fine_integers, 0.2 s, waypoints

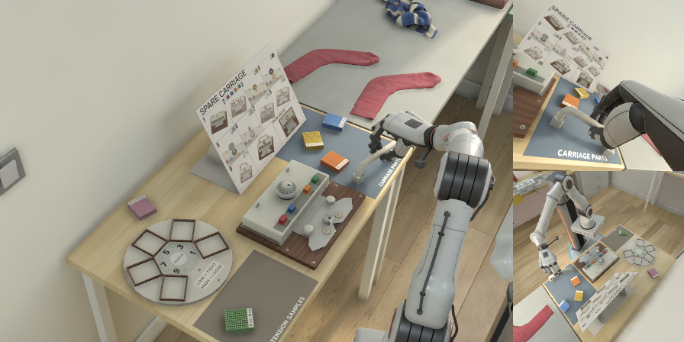R 171 -638 75, 30 -24 -92, 72 -58 39, 12, tips 21 49 176, 34 82 178, 9 82 177, -13 58 85, -30 57 77. Base. Camera 277 847 1391, 12 -71 -70, -98 -19 1
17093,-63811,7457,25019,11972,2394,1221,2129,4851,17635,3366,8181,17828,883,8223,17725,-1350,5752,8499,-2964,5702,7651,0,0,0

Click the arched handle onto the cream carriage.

17144,-63816,7663,25012,11974,2386,37,2461,7519,16682,3090,6722,17269,806,7061,17179,-1450,5852,8099,-2964,5802,7351,-4,-8,-4
